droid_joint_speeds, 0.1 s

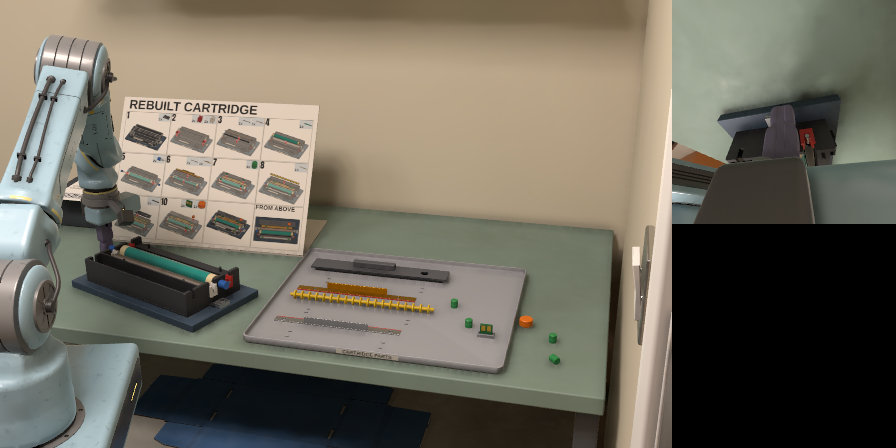R joints -81 53 14 83 -29 53 -54, 64 598 825, 0 0 -100, 63 77 0, 0. Torso joints 490. Base. Camera 447 -1078 1529, 3 93 -37, 100 -4 -2

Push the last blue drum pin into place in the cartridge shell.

[0.03, -0.03, 0.01, 0.05, 0.00, -0.02, -0.01, 1.00, 0.000, 0.000, 0.000, 0.00]
